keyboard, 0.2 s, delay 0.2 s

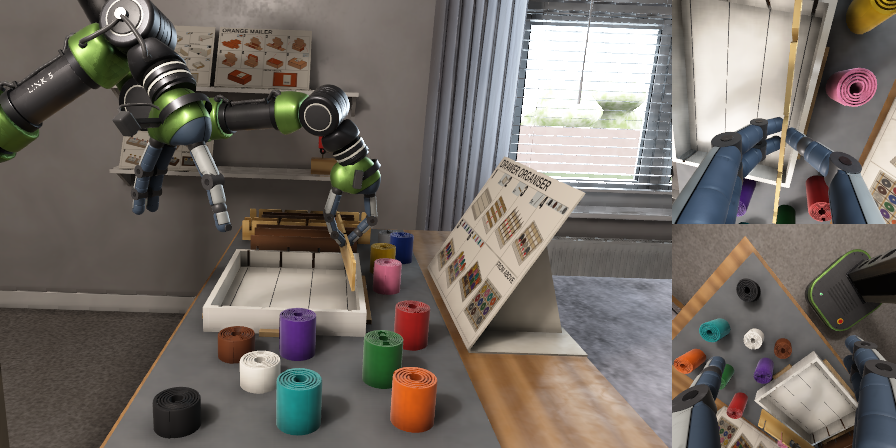R -193 172 737, 0 100 0, -82 0 57, 126, tips 0 -75 146, 12 74 147, -12 74 147. L 29 282 1041, -10 99 4, 99 10 9, 0, tips 0 8 145, 12 -8 146, -12 -8 146. Base. Camera 415, 1 24 97, 100 -4 0

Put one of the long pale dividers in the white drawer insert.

L> f7 s3
